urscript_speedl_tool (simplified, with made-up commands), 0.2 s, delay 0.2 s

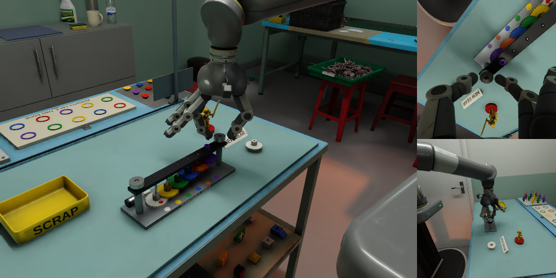R 38 375 715, 0 100 0, -100 0 -1, 34, tips 0 -30 176, 30 121 160, 0 28 178, -30 124 158. Base. Camera 493, 1 49 87, 100 -3 0

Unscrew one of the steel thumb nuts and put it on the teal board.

speedl(in_tool([-0.001, 0.001, 0.002, 0.00, 0.00, 1.82]), a=5)
rq_move(198)
set_thumb([0.000, 0.000, 0.000])
set_index([0.000, 0.000, 0.000])
set_middle([0.000, 0.000, 0.000])
set_ring([0.000, 0.000, 0.000])
set_base([0.000, 0.000, 0.00])
